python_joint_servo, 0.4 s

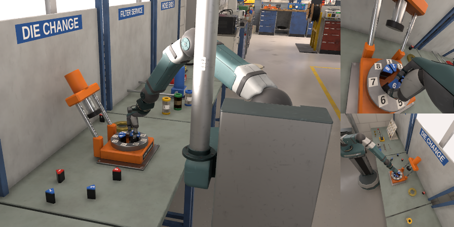R joints -53 60 79 7 10, 454 555 120, -10 3 -99, 70 71 -5, 15, tips 15 25 124, 15 66 126, 6 45 63. Torso joints 818. Base. Camera -873 52 754, 91 23 -35, 25 -97 3
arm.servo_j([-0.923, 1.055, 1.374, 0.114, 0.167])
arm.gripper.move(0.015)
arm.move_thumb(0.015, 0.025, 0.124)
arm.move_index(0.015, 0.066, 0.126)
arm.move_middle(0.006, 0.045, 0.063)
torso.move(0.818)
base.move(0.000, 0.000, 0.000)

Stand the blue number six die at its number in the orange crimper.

arm.servo_j([-0.922, 1.091, 1.353, 0.098, 0.166])
arm.gripper.move(0.000)
arm.move_thumb(0.017, 0.043, 0.119)
arm.move_index(0.018, 0.047, 0.120)
